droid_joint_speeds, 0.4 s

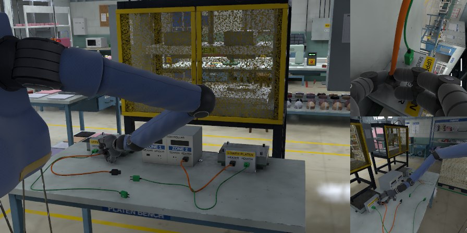R joints 69 42 -111 101 15 -10 60, 830 11 69, 57 74 -35, 8 37 93, 9, tips 0 -44 174, 15 -13 156, -15 -11 155. Torso joints 835. Base. Camera -834 -929 700, 92 30 -24, 31 -95 -3

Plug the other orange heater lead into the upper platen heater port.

[0.00, 0.00, 0.00, -0.02, 0.01, 0.03, -0.02, 1.00, 0.000, 0.000, 0.000, 0.000, -0.003, 0.000, 0.000, 0.000, 0.000, 0.000, 0.000, 0.000, 0.000]
